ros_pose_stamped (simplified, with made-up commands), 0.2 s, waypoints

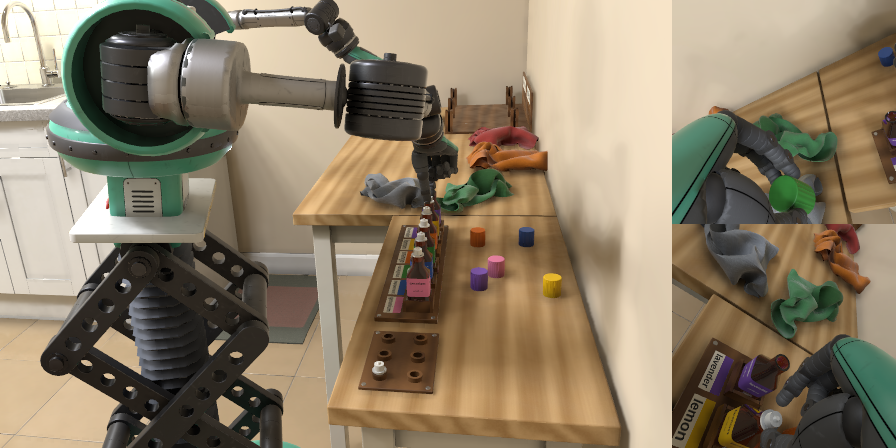R 471 143 115, 4 -1 -100, 43 90 0, 11, tips 15 29 124, 15 66 125, 6 44 70, -10 40 64, -22 39 59. L 406 330 250, -1 -1 -100, -100 0 1, 22, tips 14 -26 125, 23 -63 126, 6 -65 125, -10 -42 58, -22 -41 52. Camera 199 -1050 524, 7 93 -35, 99 -10 -7
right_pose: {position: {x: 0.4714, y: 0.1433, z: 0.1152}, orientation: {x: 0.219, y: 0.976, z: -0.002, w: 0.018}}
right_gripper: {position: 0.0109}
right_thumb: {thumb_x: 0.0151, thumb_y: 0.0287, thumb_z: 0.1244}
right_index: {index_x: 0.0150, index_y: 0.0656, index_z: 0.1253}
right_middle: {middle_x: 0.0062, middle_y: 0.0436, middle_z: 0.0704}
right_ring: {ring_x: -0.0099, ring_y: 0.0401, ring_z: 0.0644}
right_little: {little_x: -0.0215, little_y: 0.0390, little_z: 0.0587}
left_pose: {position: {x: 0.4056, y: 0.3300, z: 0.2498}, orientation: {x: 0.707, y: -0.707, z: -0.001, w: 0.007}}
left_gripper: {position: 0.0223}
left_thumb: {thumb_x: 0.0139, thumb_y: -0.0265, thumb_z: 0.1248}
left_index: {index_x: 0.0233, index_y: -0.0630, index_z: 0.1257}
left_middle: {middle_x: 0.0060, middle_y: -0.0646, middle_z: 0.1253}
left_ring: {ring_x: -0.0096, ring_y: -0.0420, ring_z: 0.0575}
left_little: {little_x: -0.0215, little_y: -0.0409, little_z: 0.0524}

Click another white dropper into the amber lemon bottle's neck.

right_pose: {position: {x: 0.4716, y: 0.1434, z: 0.1159}, orientation: {x: 0.219, y: 0.976, z: -0.002, w: 0.018}}
right_gripper: {position: 0.0120}
right_thumb: {thumb_x: 0.0152, thumb_y: 0.0268, thumb_z: 0.1244}
right_index: {index_x: 0.0150, index_y: 0.0667, index_z: 0.1253}
right_middle: {middle_x: 0.0062, middle_y: 0.0436, middle_z: 0.0724}
right_ring: {ring_x: -0.0099, ring_y: 0.0403, ring_z: 0.0657}
right_little: {little_x: -0.0207, little_y: 0.0387, little_z: 0.0593}
left_pose: {position: {x: 0.4055, y: 0.3300, z: 0.2498}, orientation: {x: 0.707, y: -0.707, z: -0.001, w: 0.007}}
left_gripper: {position: 0.0072}
left_thumb: {thumb_x: 0.0147, thumb_y: -0.0347, thumb_z: 0.1232}
left_index: {index_x: 0.0224, index_y: -0.0573, index_z: 0.1241}
left_middle: {middle_x: 0.0068, middle_y: -0.0615, middle_z: 0.1243}
left_ring: {ring_x: -0.0097, ring_y: -0.0421, ring_z: 0.0573}
left_little: {little_x: -0.0209, little_y: -0.0410, little_z: 0.0530}
